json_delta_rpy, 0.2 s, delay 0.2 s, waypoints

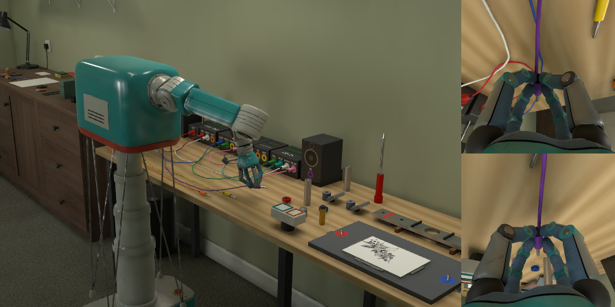R 292 -398 815, 12 -21 -97, 96 -22 17, 12, tips 0 -11 122, 11 0 122, 0 15 123, -14 0 123. L 325 276 846, 11 22 -97, -94 -29 -18, 12, tips 0 10 122, 11 0 123, 0 -15 124, -13 0 124. Base. Camera -1074 -1942 1611, 60 74 -31, 78 -63 0

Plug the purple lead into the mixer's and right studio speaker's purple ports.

{"right": {"position": {"x": 68.2, "y": -6.9, "z": -1.9}, "rotation": {"roll": 0.2, "pitch": -0.1, "yaw": 22.4}, "grip": 0.00, "thumb": {"thumb_x": 0.0, "thumb_y": 9.3, "thumb_z": -4.9}, "index": {"index_x": -12.4, "index_y": 0.0, "index_z": -7.3}, "middle": {"middle_x": 0.0, "middle_y": -16.0, "middle_z": -8.7}, "ring": {"ring_x": 15.1, "ring_y": 0.0, "ring_z": -8.5}}, "left": {"position": {"x": 59.0, "y": -87.6, "z": -9.4}, "rotation": {"roll": 0.0, "pitch": 0.3, "yaw": -24.5}, "grip": 0.00, "thumb": {"thumb_x": 0.0, "thumb_y": -8.3, "thumb_z": -4.4}, "index": {"index_x": -15.2, "index_y": 0.0, "index_z": -8.4}, "middle": {"middle_x": 0.0, "middle_y": 18.1, "middle_z": -9.4}, "ring": {"ring_x": 18.2, "ring_y": 0.0, "ring_z": -9.5}}, "base": {"forward": 0.1, "left": 0.0, "turn_left": 0.0}}
